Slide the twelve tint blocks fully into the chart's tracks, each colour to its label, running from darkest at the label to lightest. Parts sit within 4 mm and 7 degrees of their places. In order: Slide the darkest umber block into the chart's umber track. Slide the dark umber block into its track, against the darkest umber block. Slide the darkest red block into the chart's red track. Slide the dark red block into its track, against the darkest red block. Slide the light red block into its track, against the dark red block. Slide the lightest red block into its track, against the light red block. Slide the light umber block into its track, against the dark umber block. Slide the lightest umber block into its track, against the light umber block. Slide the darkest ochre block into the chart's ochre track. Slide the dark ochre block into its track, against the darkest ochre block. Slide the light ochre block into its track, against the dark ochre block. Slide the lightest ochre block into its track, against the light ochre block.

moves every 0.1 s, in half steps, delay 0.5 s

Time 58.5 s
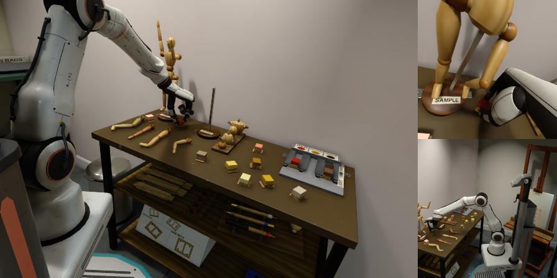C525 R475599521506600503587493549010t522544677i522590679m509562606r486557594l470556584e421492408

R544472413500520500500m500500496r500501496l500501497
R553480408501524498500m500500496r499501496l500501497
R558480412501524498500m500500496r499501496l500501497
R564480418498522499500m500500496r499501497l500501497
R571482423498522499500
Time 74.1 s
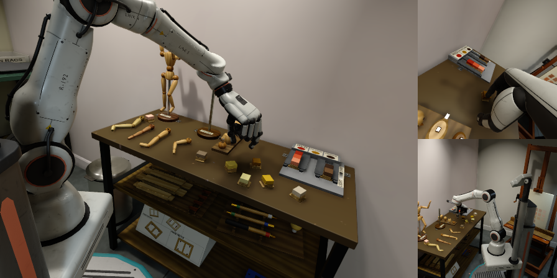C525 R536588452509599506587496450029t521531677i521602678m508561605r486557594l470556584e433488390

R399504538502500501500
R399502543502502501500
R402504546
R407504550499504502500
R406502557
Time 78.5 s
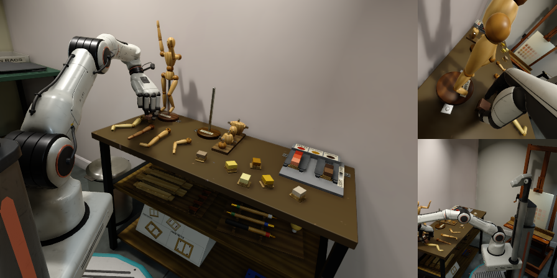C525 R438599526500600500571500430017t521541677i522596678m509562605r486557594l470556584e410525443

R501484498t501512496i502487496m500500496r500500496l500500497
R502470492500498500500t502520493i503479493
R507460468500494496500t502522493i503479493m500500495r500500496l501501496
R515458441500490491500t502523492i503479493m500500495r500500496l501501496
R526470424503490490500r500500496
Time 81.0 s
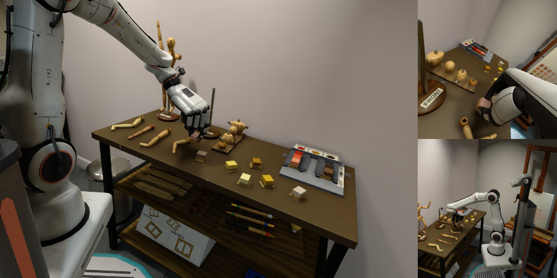C525 R498589461511599507586494449008t522547676i522590678m509564589r485561579l469560572e419484385

R605496466
R604498468497500501500
R604498468497500501500
R606500469497500501500
R607502467497500501500
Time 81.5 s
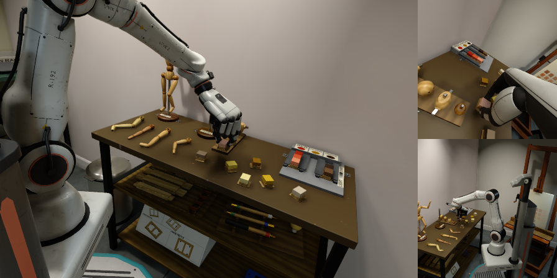C525 R524589450507600505587497450008t522547676i522590678m509564589r485561579l469560572e427486386

R606504469497500501500
R605504471497500501500
R599510475
R592514476498500499500
R562518481498500499500
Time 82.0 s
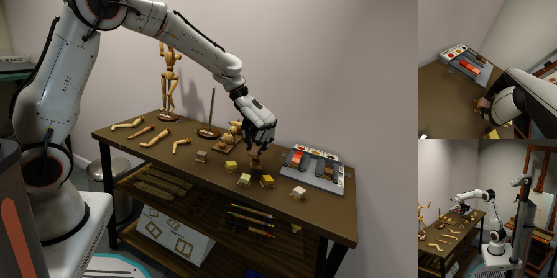C525 R552589441503600503587499451008t522547676i522590678m509564589r485561579l469560572e441491391

R531520491
R512514497
R504506500
hold
hold
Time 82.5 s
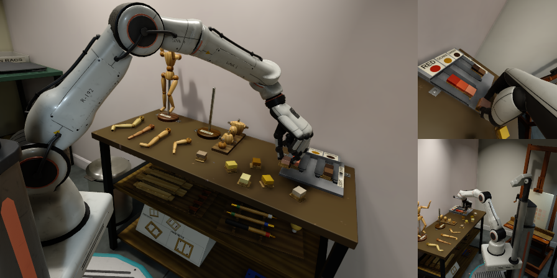C525 R579591433499600501587501451008t522547676i522590678m509564589r485561579l469560572e460502395

hold
hold
hold
hold
hold
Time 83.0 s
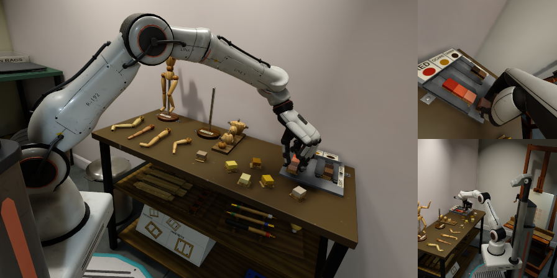C525 R583595432500600500587500451008t522547676i522590678m509564589r485561579l469560572e463505396

R497504501
R497512505
R504512515
R511506528
R517502535
R517500535
R516500532
R514502531
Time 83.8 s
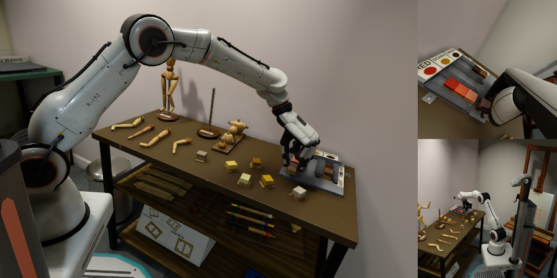C525 R583596433500600500587500451008t522547676i522590678m509564589r485561579l469560572e463505396

R511502523
R506500514
R502500505
hold
hold
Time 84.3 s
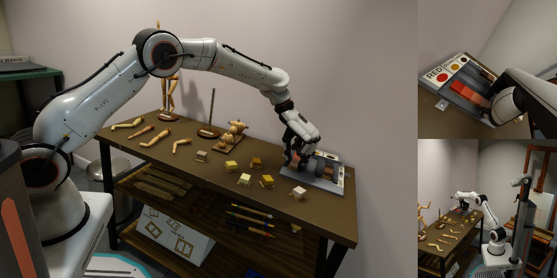C525 R588597441500600500587500451008t522547676i522590678m509564589r485561579l469560572e468512401

Rt502511497i502489497
R498498499t500499500i500499500
Ri500501500
Rt500499500i500501500
Rt500498500i500502500
R498494499t500497500i500502500
R498482499t500489500i500509500m500497504r500498505l501498504
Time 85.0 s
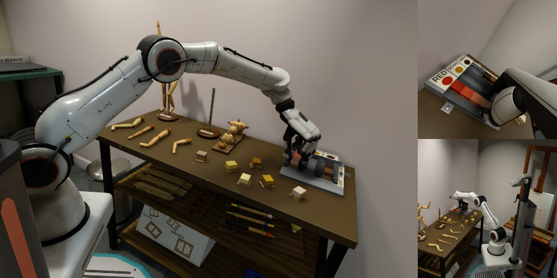C525 R589597444500600500587500451009t521547676i522590678m509564589r485561579l469560572e470516403

R494466499t500487500i499511500m500499505l500498504
R472456498500512500500i499507500m500498512r500497510l501497508
R447456499498524499500m500499510r500499506l500499504
R428472501498532499500m500500509r500500505
R419490498498536499500m500500503r500500503l501500502
R415500497497538501500m500501503r500499504l501500502
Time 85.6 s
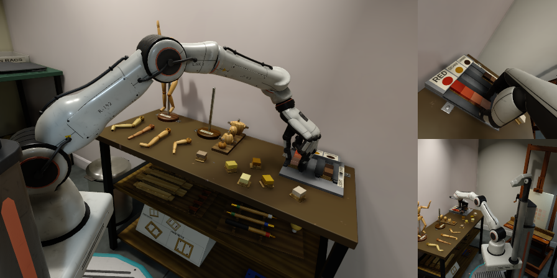C525 R589596444500600500587500451017t521541677i522595678m509564590r485561580l469559573e470515403

R416500499496538503500r500500503l501500502
R416500499496538503500r500499502l500500502
R414500498496538503500l500500502
R414502498496538503500
R416500499496538503500l501499501
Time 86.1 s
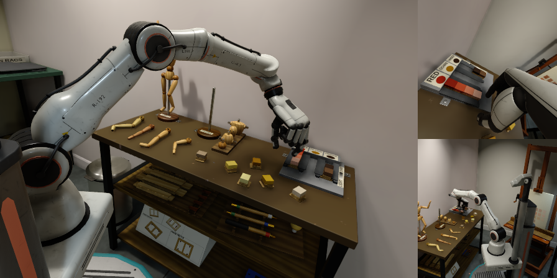C525 R575587444502600500574499433030t521531676i521603678m509562603r486558590l469557580e462508404

R416500499496538503500l501499501
R417500498496538503500
R414500498496540503500
R414500498496540503500
R417500498496538505500l500500501
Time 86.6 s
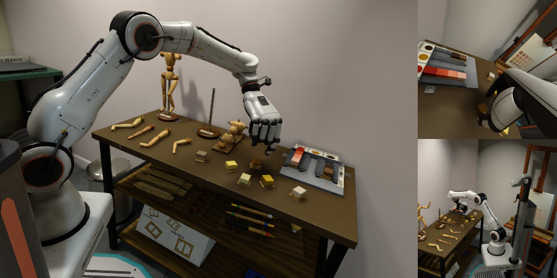C525 R553587444503600498546497411030t521531676i521603678m509562605r486557594l469557583e455504406

R417500498496538505500
R414500498498538504500
R417502498498538504500
R421508497498536504500
R429514499498532504500
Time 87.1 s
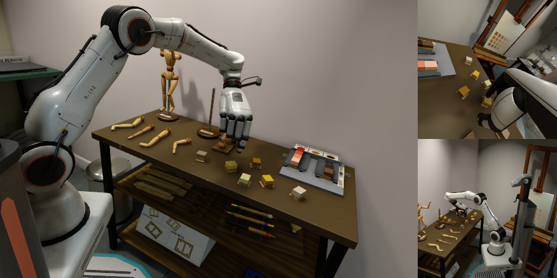C525 R531587445502600496512496401030t521531676i521603678m509562605r486557594l470556584e450502408

R452520499498522504500
R477522498498512504500
R490518497
hold
hold
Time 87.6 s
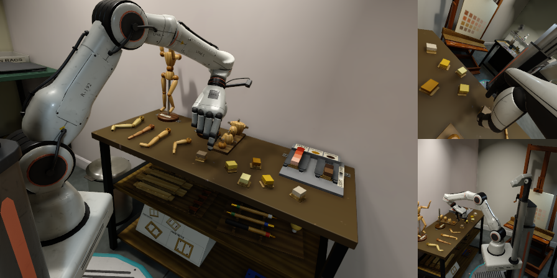C525 R509588445500600494477494403030t521531676i521603678m509562605r486557594l469556585e445499407

hold
hold
R499508497t500505500i500494500
R499516497500502500500
R499524497i500494500
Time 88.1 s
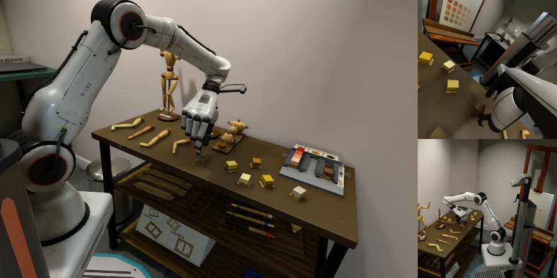C525 R502593445498600493467493406030t521531676i521603678m509562605r486557594l469556585e445500408

R499524497t500504500i500494500
R499518497i500494500
R498510499t500504500i500493500
Rt500504500i500493500
Rt500504500i501493500
Rt500504500i501493500
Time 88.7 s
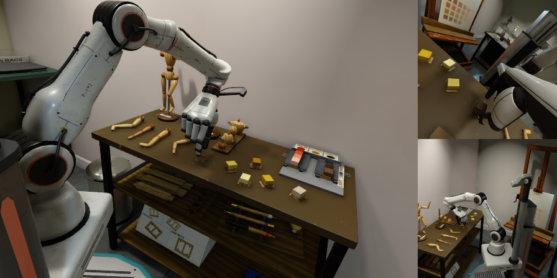C525 R502596444498600493466493406023t521535676i521597678m509562605r486557594l469556585e446500408

Rt499500500i500497499
Rt500508498i501491497m500500499r500501499l501500498
Rt502517495i503484494m500499495r500500496l501501496
R498496499t503524493i504479492
R498492499m500500495r500500496l501501496
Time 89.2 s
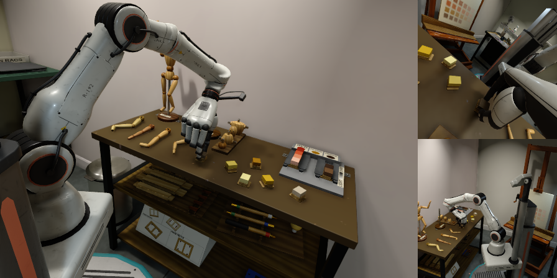C525 R502599444498600493466493406013t521540677i522588679m509562605r486557594l469556585e447501409

R501482498i503479493m500500495r500500496l501501497
R506472496500498500500r500501496l501501497
R531462491500488500500m500500496r500501496l500501497
R559460484500476500500m500500496r500501496l500500497
R581470479500468500500m500500496r500501496l500501497
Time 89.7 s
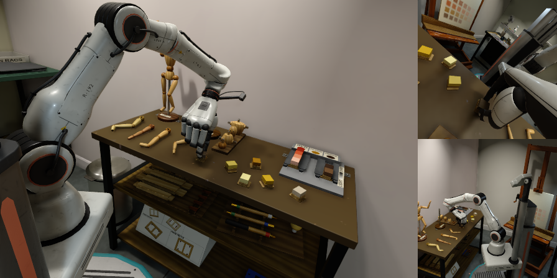C525 R502599444498600493466493406010t521542676i523585678m509562601r486557590l470557581e446501409

R594486476501464498500m500500496r500501496l500501497
R601496475501462498500
R598496476499462497500m500501497r499502498l500501498
R596496475500462496500
R598496476502460496500
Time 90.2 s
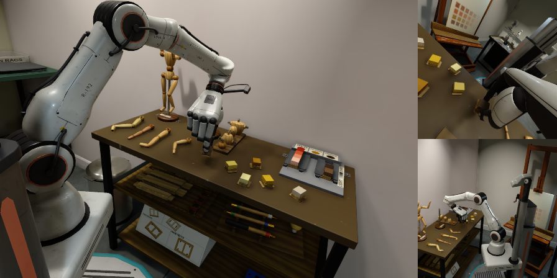C525 R509591443498600493475493403010t521542676i523585678m509562595r486558585l470558576e447500407

R598498476502460496500m500501499r500502499
R600498477500462496500
R598498476500462496500
R598500476502462496500
R598500476503462495500
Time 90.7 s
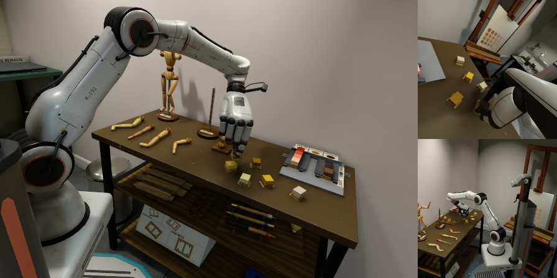C525 R535589436499600493509493401010t521542676i523585678m510563590r486560580l469560573e453503406

R598500476503462495500
R600500477503460495500
R599500479503460495500
R600500477503460495500
R600500477503462495500t504523493
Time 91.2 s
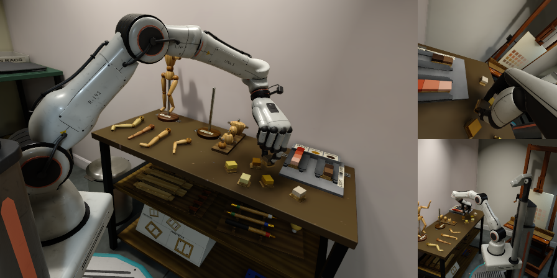C525 R563589429501600493544494410011t521542676i523585678m510564589r486561580l469560573e460506403

R593504478503464495500
R583510480503468495500
R557518488503478495500
R527520495502490496500
R508514502502496496500
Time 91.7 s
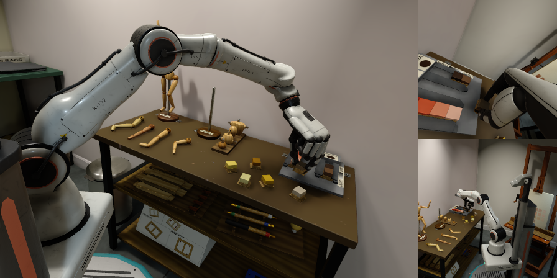C525 R590590423503600495573494432011t521542676i523585678m510564589r486561580l469560573e469511398

R502506501
hold
hold
hold
R500504500
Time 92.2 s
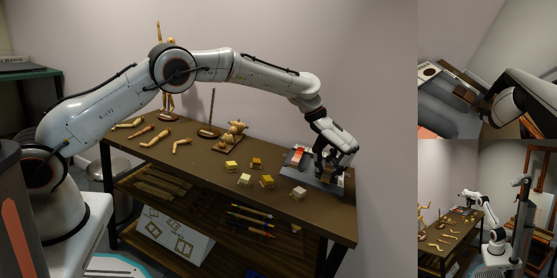C525 R608594418504600496587494451011t523542676i523585678m510564589r486561580l469560573e478519394

R504508500
R509512509
R514510518
R516506528
R516502532
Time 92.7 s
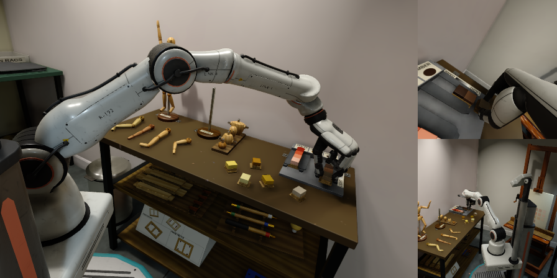C525 R608595418506600497587493451011t523542676i523585678m510564589r486561580l469560573e478519394

R516502532
R515502529
R510502520
R505502513
R502502505
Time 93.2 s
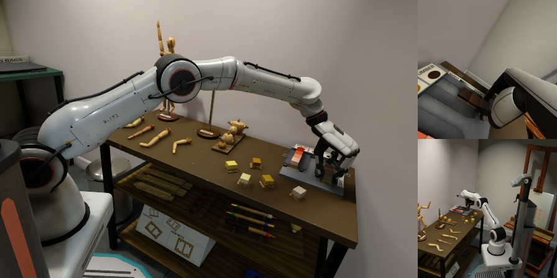C525 R612597422506600497587494451011t522542676i523585678m510564589r486561580l469560573e481525396

hold
hold
Rt501511498i501489497
R500500500t500499500i500499500
Ri500501500
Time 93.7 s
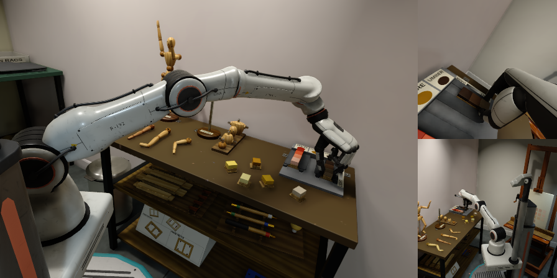C525 R615597428506600497587493451011t522542676i523585678m510564589r486561580l469560573e485534400

R498500499t500499500i500502500
Rt501499500i500502500
R498494499t501498500i500503500
R498484499t500492500i499511500m500499506r500497504l501497503
R495472497t499488500i499515500r500498504l500498504
R480460486500504500500t499491500m499498511r500497509l501497508
R463454471500510500500t500497500m499500506r500500506l500499505
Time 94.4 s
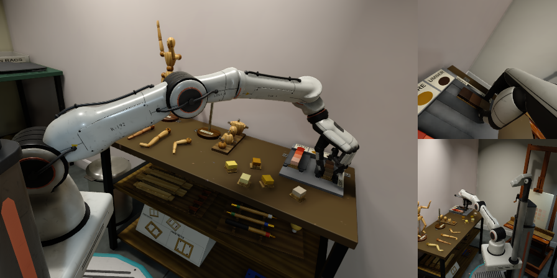C525 R615597428506600497587493451014t522540676i522586679m510564589r486561580l469560573e485535400

R446466456500516500500t500502500m499500508r500499504
R434484448500520500500m500500503r500500503l501500502
R427496445499522502500m500500503r500500503l501500502
R424498441497524501500m500500503r500500503l501500502
R423500438497524501500r500500503l500500502
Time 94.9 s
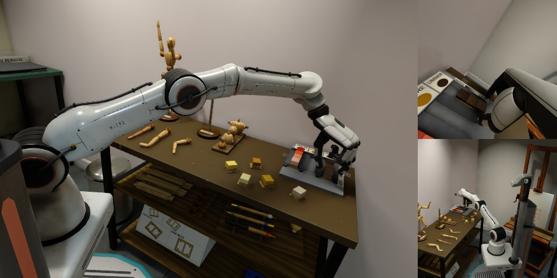C525 R614592427506600497587493450031t521529677i521601679m509562596r486559585l469557577e484532400

R422500440499524502500r500499502l500500502
R430506446498522504500r500499502
R439516453498520504500l501499501
R458522468498514504500
R479522483
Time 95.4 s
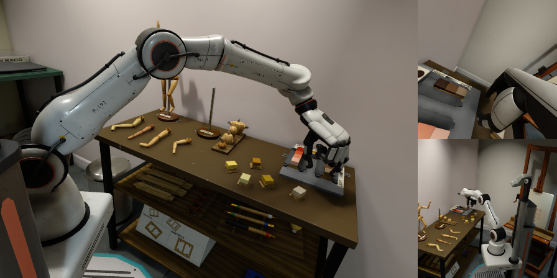C525 R597588414507600496576492436030t521531677i522603679m509562603r486558591l470556582e470510393

R495514496
R498506499
R497500501
hold
hold
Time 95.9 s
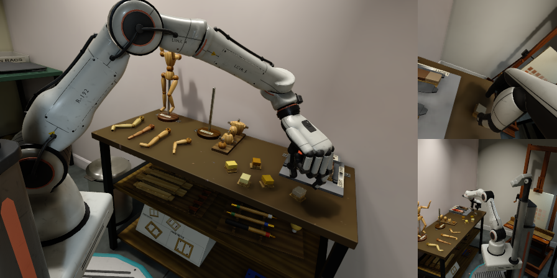C525 R579591401506600495563493423030t521531677i522603679m509562605r486557594l470555584e459499388

R498506499t500501500i500496499
R498516499t500505500i500493499
R498522499
R498522499500498500500t500504500
R498518499t500504500i500496500
R498512499
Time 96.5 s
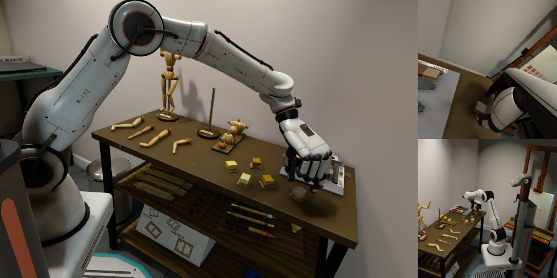C525 R579593400505600495563493423030t521531677i522603679m509562605r486557594l470555584e460500388

Rt500504500i500496500
Rt499504500i499496500
Rt499504500i499496500
R497498501t500504500i500496500
Rt500504500i500495500
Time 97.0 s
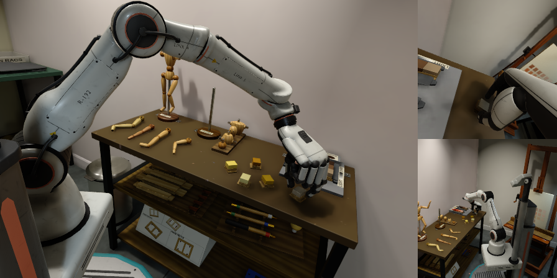C525 R579598400504600495564493423022t522536677i522597678m509562605r486557594l470555584e461501389

Rt500504500i500495500
R498496499t500500499i500499500
R498492499t501508498i501492498m500500499r500500498l500501499
R498484499t502516495i503484495m500500495r500500496l501500496
R502474501t502522493i503479492r500500496l501501496
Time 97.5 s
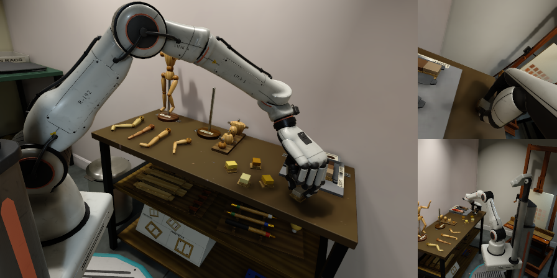C525 R579599400504600495564493423013t521542677i522591678m509562605r486557594l470555584e461501389

R515456510500494500500i503480493m500500495r500500496l501501496
R533446523500488500500t502522494i503479493m500500496r500500496l501501496
R556458536500480500500m500500496r500500496
R573482546500472500500m500500496r500501496l500501497
R584494552501468498500m500500496r500501496l500501497
